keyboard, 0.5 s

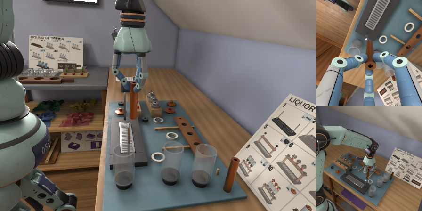R -59 167 497, 1 100 0, 98 -1 19, 14, tips 0 -12 146, 14 8 146, -15 8 146. Base. Camera 449, 3 41 91, 100 -7 0

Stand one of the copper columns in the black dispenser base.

> a7 f12 s1 q1 x14
